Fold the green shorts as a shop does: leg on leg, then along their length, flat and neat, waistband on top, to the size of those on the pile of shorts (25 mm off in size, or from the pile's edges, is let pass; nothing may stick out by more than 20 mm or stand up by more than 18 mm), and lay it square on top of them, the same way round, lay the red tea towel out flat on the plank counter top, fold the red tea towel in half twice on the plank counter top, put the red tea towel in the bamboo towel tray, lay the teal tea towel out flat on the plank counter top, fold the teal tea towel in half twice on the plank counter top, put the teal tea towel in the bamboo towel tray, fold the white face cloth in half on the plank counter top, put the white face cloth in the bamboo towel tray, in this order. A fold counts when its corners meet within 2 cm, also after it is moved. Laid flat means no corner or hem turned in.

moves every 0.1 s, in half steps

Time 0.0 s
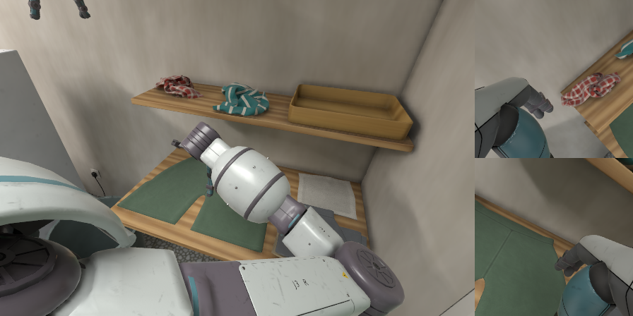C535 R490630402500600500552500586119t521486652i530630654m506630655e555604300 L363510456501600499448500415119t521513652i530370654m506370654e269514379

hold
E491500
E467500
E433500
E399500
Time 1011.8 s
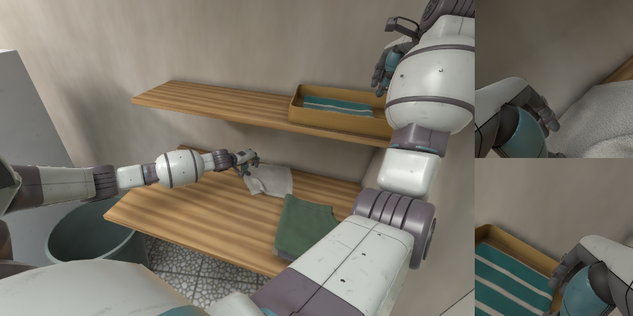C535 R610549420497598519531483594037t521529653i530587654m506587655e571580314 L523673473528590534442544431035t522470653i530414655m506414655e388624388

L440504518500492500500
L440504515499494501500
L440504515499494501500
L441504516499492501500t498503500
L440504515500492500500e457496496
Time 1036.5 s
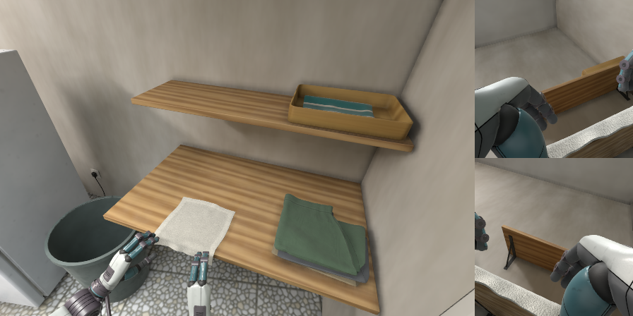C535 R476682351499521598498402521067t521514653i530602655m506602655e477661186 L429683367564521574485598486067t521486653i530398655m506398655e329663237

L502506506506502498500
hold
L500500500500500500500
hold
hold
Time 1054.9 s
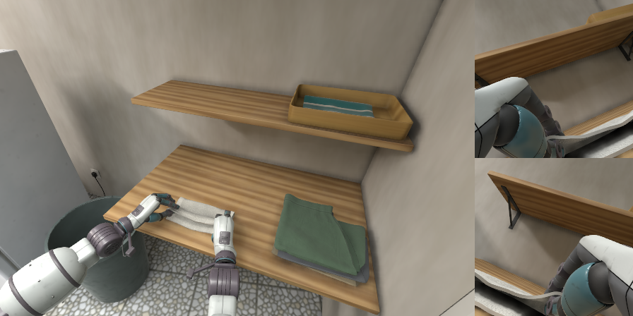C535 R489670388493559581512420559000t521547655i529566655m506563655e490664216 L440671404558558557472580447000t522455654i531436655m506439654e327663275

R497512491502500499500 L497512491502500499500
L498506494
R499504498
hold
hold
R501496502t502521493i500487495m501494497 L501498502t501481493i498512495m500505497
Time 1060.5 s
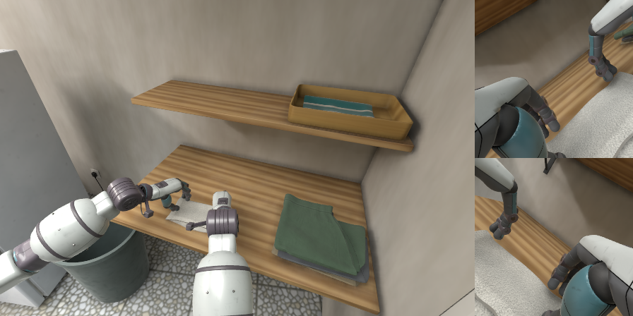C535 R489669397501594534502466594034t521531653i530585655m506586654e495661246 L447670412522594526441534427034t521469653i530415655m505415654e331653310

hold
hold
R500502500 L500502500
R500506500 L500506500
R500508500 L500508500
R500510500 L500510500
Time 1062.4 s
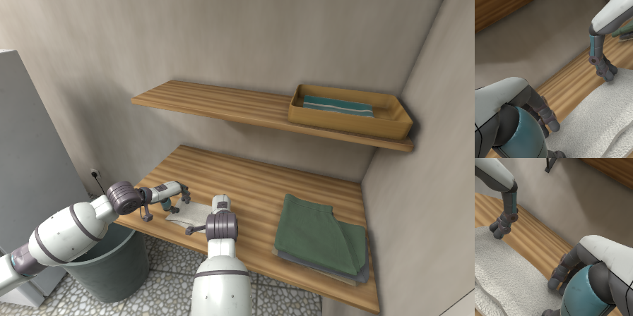C535 R489672395501594534502466594032t521533653i530585655m506586654e495662243 L446673409522594526441534427031t521466653i530415655m505415654e330654307

R487504464t501494501 L487506464t501507501
R486504460t501494502 L487506462
R486504460t501494502 L486506460t501508501
R488506460t501494501 L486506460
R488506460t501493501 L486506460t501508501
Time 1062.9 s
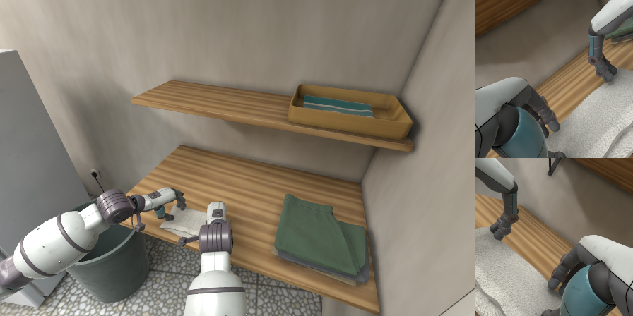C535 R485672386501594534502466594033t522532653i530585655m506586654e493663234 L443673400522594527441535427033t521468653i530415655m505415654e325656300

R486506460 L486506460
R486506460 L486506460t501508501
R488506460t500493501 L487506462
R489506462t500493501 L487506464t501508501
R489506468 L489506468
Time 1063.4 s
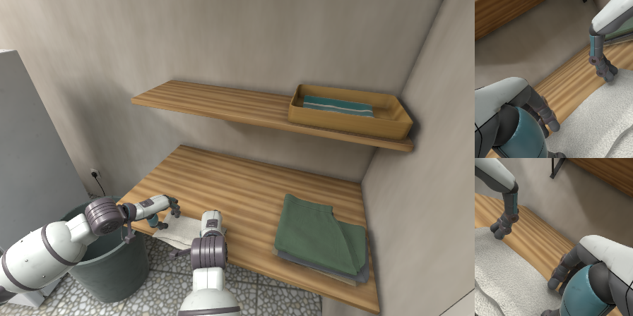C535 R482672376501594534502466594034t522531653i530585655m506586654e491664224 L440673390522594527441535427034t521469653i530415655m505415654e320657293

R491506475t500493501 L491508475
R494506483t500492501 L493508481
R499506490
Rt499493501
R499506498 Lt500507501
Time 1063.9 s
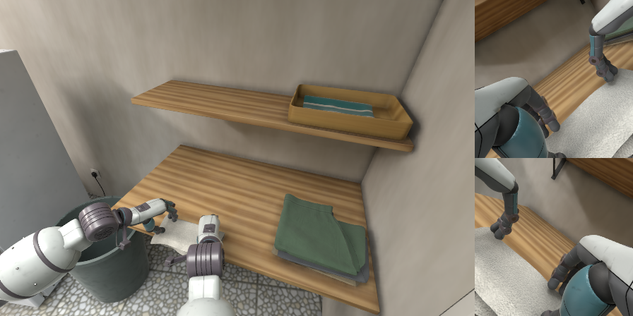C535 R480672372501594534502466594034t522531653i530585655m506586654e491665221 L438673386522594527441535427034t522470653i530415655m505415654e319657289

hold
hold
hold
hold
hold
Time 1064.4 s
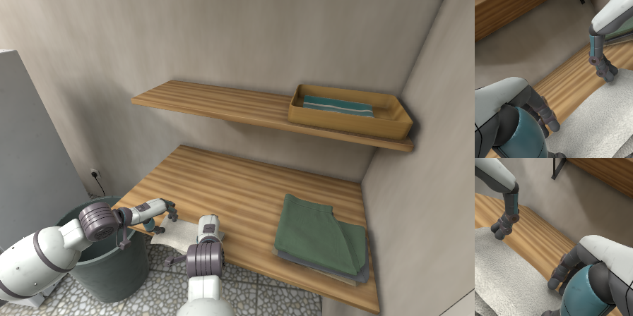C535 R480672372501594534502466594034t521531653i530585655m506586654e490665221 L439673386522594527441534427034t522470653i530415655m505415654e319657289

hold
Rt499493500
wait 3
R502504499t500492501i500501500m500501500
R502496499502500499500
R502486499504500501500t500491501i500503500m500503500
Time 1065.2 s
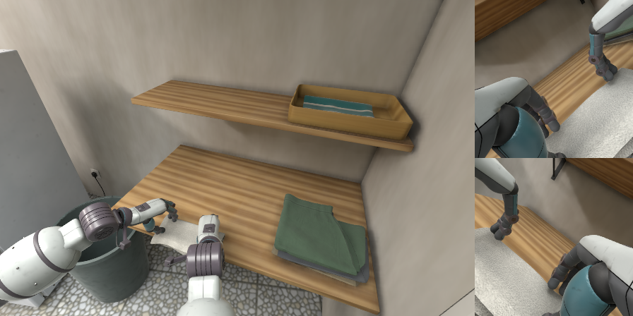C535 R480671372501594535502465594040t521526653i530586655m506586654e491665221 L439673386522594527441534427034t521470653i530415655m505415654e319657289

R501478497507500502500
R501476496511500502500t500495500i500503500m500503500
R500484489519502506500t500501500i500502500
R500492481525504510500t500503500i500503500m500503500
R499498468528504513500
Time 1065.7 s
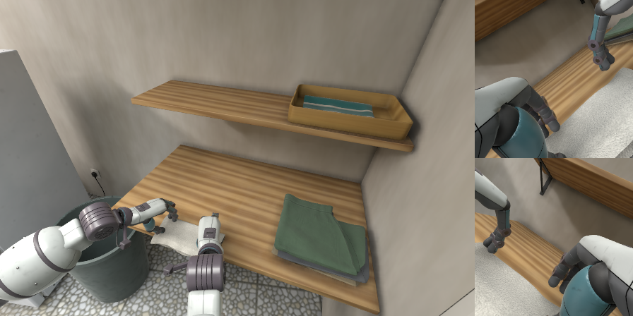C535 R480666369496587548506452587047t521523654i530591655m506591654e489665213 L439673386522594526441534427035t521470653i530415655m505415654e319657290

R499500462531504515500i500502500m500502500
R498502458531506515500t500499500i500502500m500502500
R496502459530506513500t500499500m500501500
R492506460531504508500t500497500i500503500m500503500
R490512461530502502500t500499500i500501500m500501500
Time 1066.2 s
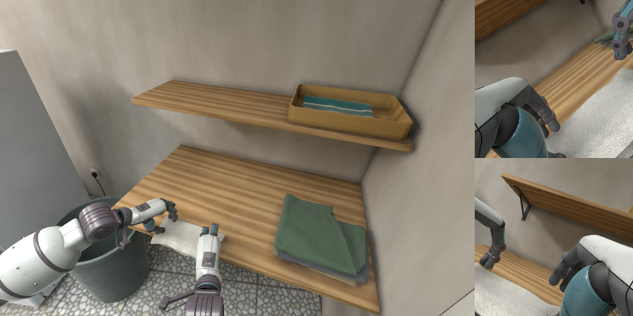C535 R479665361491573568514433573051t521522654i530593655m506593654e481662192 L439673386522594527441534427035t521470653i530415655m505415654e319657290

R489520462530500496500t500496500i500504500m500504500
R487528462532500493500t500499500i500501500m500501500
R485534465531500491500t500496500i500504500m500504500
R487538470530500489500t500499500i500501500m500501500 Lt500506501
R490540478530500489500t500496500i500504500m500504500
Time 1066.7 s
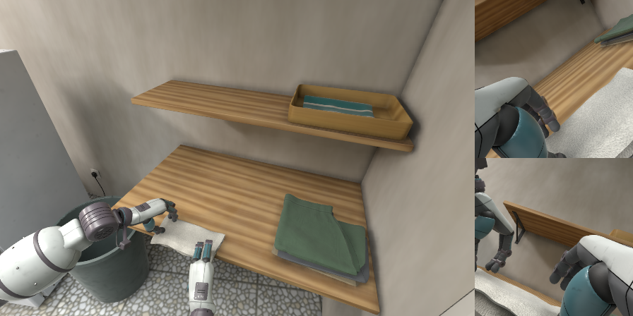C535 R476671352495552585509415552058t521519654i530597655m506598655e478658179 L439673386522594527441534427035t521470653i530415655m505415654e319657289

R495542485530500489500t500499500i500501500m500501500
R497542491530500489500t500496500i500504500m500503500
R496540495530500489500m500503500
R497536499526500491500
R499528504523500492500 Lt499506501
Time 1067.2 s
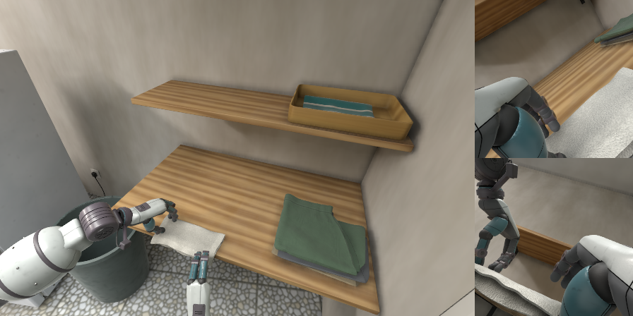C535 R475681350499526597500403526066t521515654i530601655m505602655e478660183 L439673386522594527441534427035t521470653i530415655m505415654e319657289

R503518509519500493500
R504512511513498495500
R503506508
hold
R498500501500500500500
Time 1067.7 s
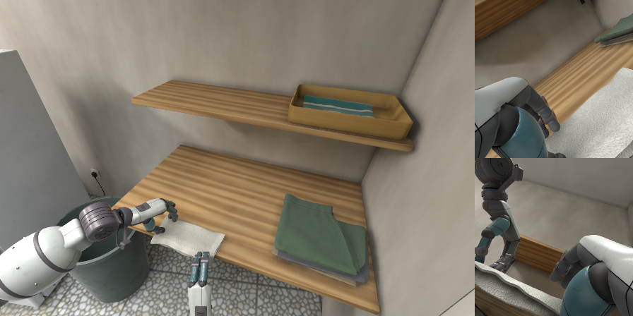C535 R476682351499518598497402518067t521515654i530602655m505602655e479662188 L439673386522594526441534427035t521470653i530415655m505415654e319657289

hold
Lt500506501
hold
hold
R502502506
R505502513
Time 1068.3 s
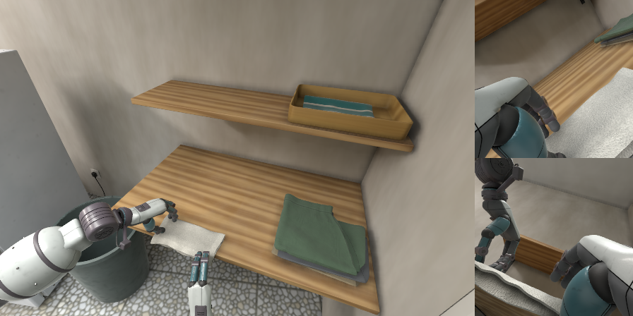C535 R476682352499518598497402518067t521515654i530602655m505602655e479662189 L439673386522594526441534427034t521470653i530415655m505415654e319657289

R508500523
R511500526
R513500531
R512502534
R513500538
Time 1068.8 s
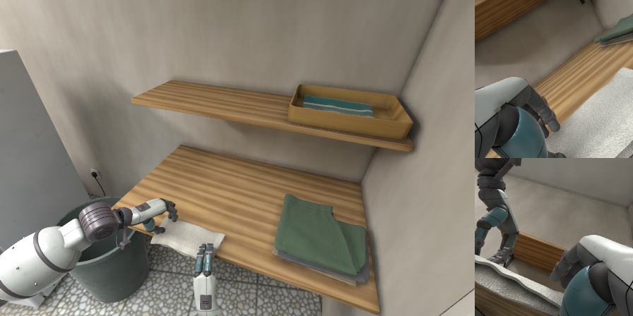C535 R479682360499517598497402517067t521515654i530602655m505602655e480663195 L439673386522594527441534427034t521470653i530415655m505415654e319657289

R512500534
R508484523
R502474506t501500500i500499500m500499500
R499474492
R495482485t500502500i500498500m500498500
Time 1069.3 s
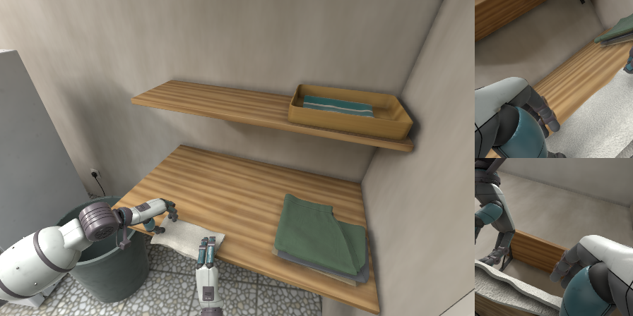C535 R480678362499518598497402518066t521515654i530601655m505601655e482664198 L439673386522594526441534427034t521470653i530415655m505415654e319657289

R494488483m500499500
R495490485t500506500i500496500m500498500
R497490491498500501500t501512498i499493499m500496499
R498492494496500501500t501512498i499492499m500495499
R499492496t500499500i500499500m500499500
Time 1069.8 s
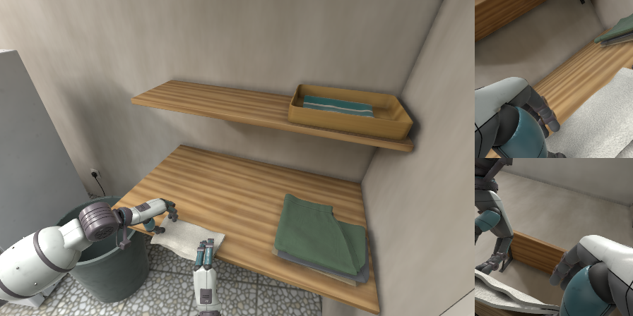C535 R479675359499520598498402520047t522527652i529593654m506596654e481663193 L439673386522594526441534427034t521470653i530415655m505415654e319657289

R499490498498500501500t499498501i500499501m500498501
R500492500t499499501i500499501m500496501
R501494502498500501500i500497500m500495500
R500496500m500499500
R500496500t500507499i500495499m500498499
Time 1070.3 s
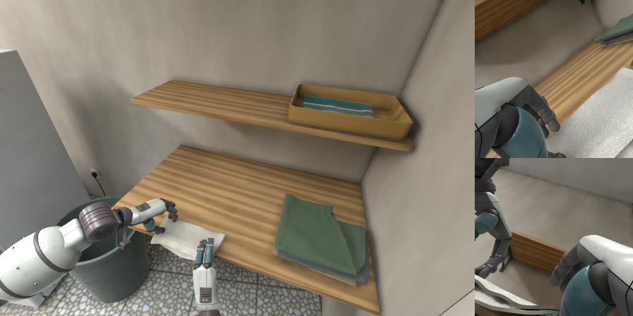C535 R479673359499521598498402521047t521525653i530591654m506593655e481662192 L439673386522594526441534427034t521470653i530415655m505415654e319657289

R500498500t500501500i500499500m500499500 Lt500505500
Rt500505500i500497500m500497500
Rt500497500i500502500m500499500
hold
Rt500497500i500502500
hold
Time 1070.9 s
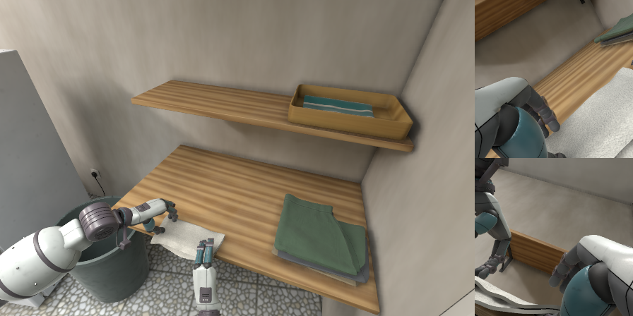C535 R479673359499521598498402521045t521525653i530591654m506591654e481662192 L439673386522594526441534427034t521470653i530415655m505415654e319657289

Ri500501500
R500502500498500501500t500503500i500497500m500497500 Lt501505501
R500504500t500504500i500499500m500499500
R502506499t500500501i500501500
Rt500502500i500499500m500498500 Lt500505502
R500504500498500501500t500505500i500496500m500496500
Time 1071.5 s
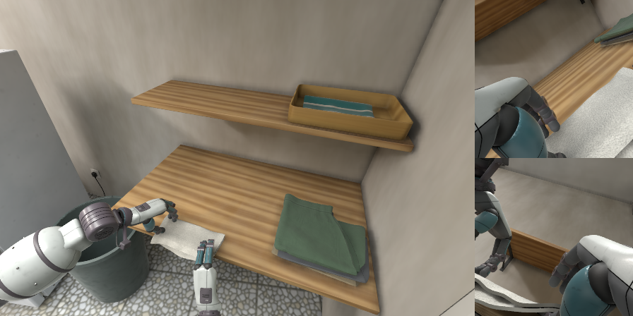C535 R479674359499521598498402521040t521528653i530589654m506588654e481662192 L439673386522594526441534427034t521469653i530415655m505415654e319657289

R500506500m500495500
R499506498t500505500i500494500m500496500
R499506498t500504500m500496500
R500504500498500501500t500504500i500496500m500496500
R500506500t500504500i500496500m500496500 Lt500506500
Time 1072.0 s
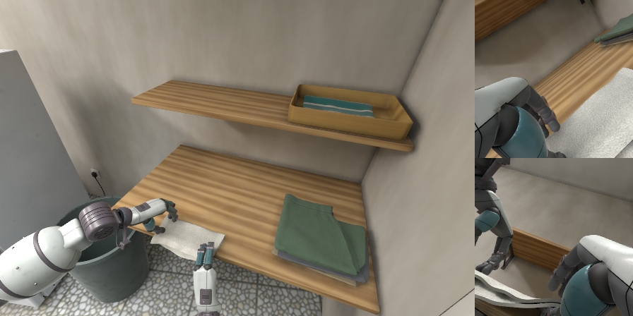C535 R479675359499523597499403523025t522536653i529582654m506581654e481662191 L439673386522594526441534427034t521469654i530415655m505415654e319657289

Rt500504500i500496500m500496500
R500506500t499504500i500496500m500495500
R500504500498500501500t499504500i500496500m500496500
R500506500t500505500i500496500m500495500
R501506497t500505500i500496500m500495500
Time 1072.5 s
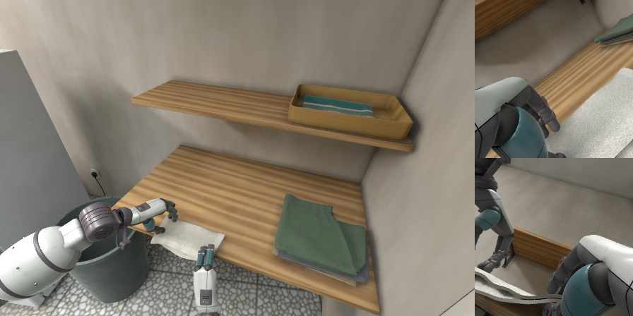C535 R479677358498524597499403524012t521542653i529575654m506574654e481662191 L439673386522594526441534427034t521470653i530415655m505415654e319657289

Rt500505500i500496500m500495500
R500504500t500505500i500496500m500495500
Rt500505500i500496500m500495500
R500502500498500501500t500505500i500495500m500495500
Rt500506500i500495500m500494500
